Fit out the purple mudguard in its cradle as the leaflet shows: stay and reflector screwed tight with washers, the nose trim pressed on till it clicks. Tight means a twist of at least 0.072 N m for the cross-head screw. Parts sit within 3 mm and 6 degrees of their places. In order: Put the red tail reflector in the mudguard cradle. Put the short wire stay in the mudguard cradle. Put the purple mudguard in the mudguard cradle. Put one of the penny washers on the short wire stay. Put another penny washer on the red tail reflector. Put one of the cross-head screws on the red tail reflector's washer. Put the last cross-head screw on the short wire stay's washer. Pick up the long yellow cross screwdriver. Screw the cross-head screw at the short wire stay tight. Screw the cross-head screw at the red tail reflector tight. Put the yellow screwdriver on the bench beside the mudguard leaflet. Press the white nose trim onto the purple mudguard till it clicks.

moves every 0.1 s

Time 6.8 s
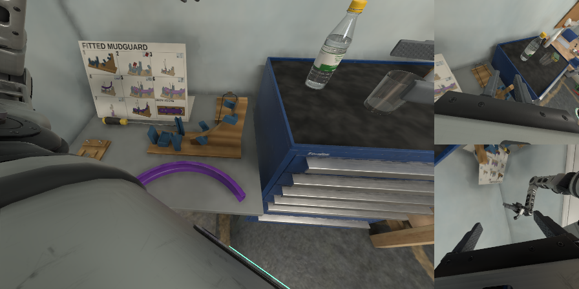C553 R559526302412507548452502412110e604573225 L488517350568554550567483427032e400538315 E531553

L517511499492500507500
L518515497491499509500
L521527494487495514500
L519539492484490518500e540495525
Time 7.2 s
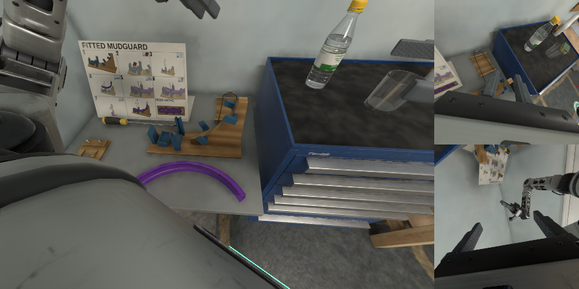C553 R559526302412507548452502412110e604573225 L496525348557571542572482432032e415538326 E531553

L510547491483485518500e521487513
L498552490484482515500e504488503
L486554488484479512500e493494497
L476552487484477509500e485501492
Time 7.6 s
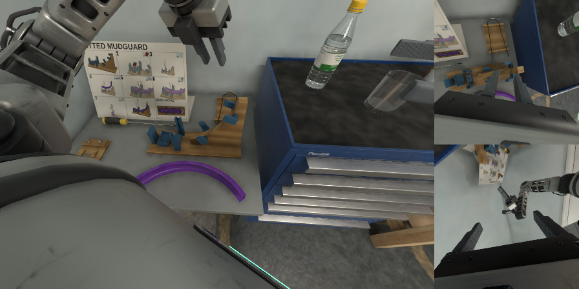C553 R559526302412507548452502412110e604573225 L497548344528591532590487458032e419534329 E531553

L463541487486475504500e471501482
L452529489488474501500
L446521490490473500500
L444518491491472500500
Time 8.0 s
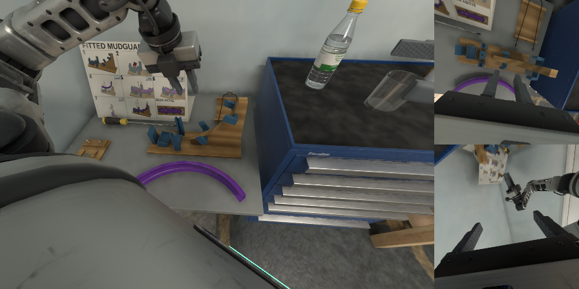C553 R559526302412507548452502412110e604573225 L477562339514597522599486499032e402532317 E531553

L443518491492471500500
L443518490493471501500
L443518489494472502500
L443518489494472502500
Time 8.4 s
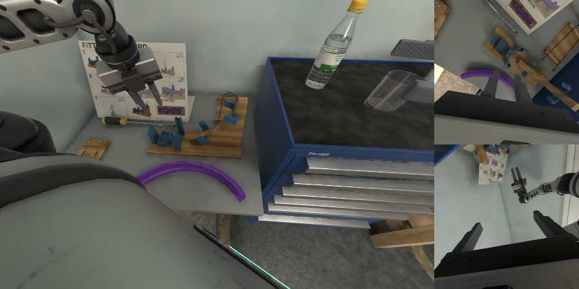C553 R559526302412507548452502412110e604573225 L452570335504599516590489543032e385521293 E531553

L443518489495471502500
L443519489496471503500
L442519488497471503500
L442519488497471503500
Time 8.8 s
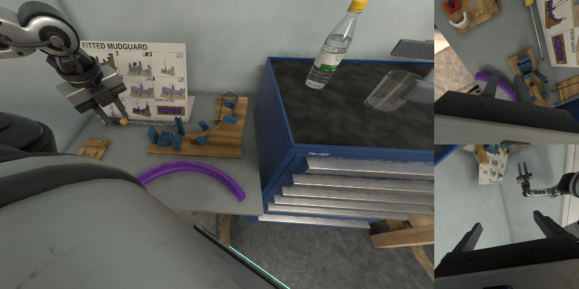C553 R559526302412507548452502412110e604573225 L426579329496599509562496578032e381510272 E531553

L443520488497471504500e501488473
L443520487498471505500e502492478
L444520487499471506500e502492483
L444520486500472506500e502494488
